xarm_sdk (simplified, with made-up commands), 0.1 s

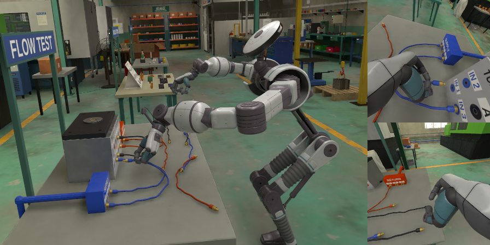R 600 -405 199, 23 50 -84, 91 -42 0, 10, tips 24 37 133, 26 80 135, 9 54 93. L 869 404 72, 69 -7 -72, 21 -93 30, 0, tips 24 -47 134, 28 -66 136, 9 -56 79. Base. Camera 756 1872 667, -7 -96 -28, -99 9 -5
right.set_servo_cartesian([600.2, -404.5, 199.4, -179.9, -33.1, 65.4])
right.set_gripper_position(69)
right.move_thumb(24.2, 37.0, 133.4)
right.move_index(26.0, 79.6, 135.2)
right.move_middle(8.8, 54.4, 93.5)
left.set_servo_cartesian([869.3, 403.9, 71.7, 157.6, -39.1, 27.3])
left.set_gripper_position(0)
left.move_thumb(24.0, -46.7, 134.3)
left.move_index(27.5, -65.7, 136.4)
left.move_middle(9.0, -55.7, 78.5)
base.move(0.0, 0.0, 0.0)

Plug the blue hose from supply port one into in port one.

right.set_servo_cartesian([600.1, -404.6, 199.5, -179.9, -33.2, 65.4])
right.set_gripper_position(72)
right.move_thumb(24.3, 36.8, 132.8)
right.move_index(25.8, 79.4, 135.2)
right.move_middle(8.8, 54.7, 94.1)
left.set_servo_cartesian([884.9, 404.3, 56.6, 157.7, -39.3, 27.3])
left.move_thumb(26.5, -63.2, 124.8)
left.move_index(31.0, -49.7, 125.9)
left.move_middle(9.0, -55.7, 78.4)
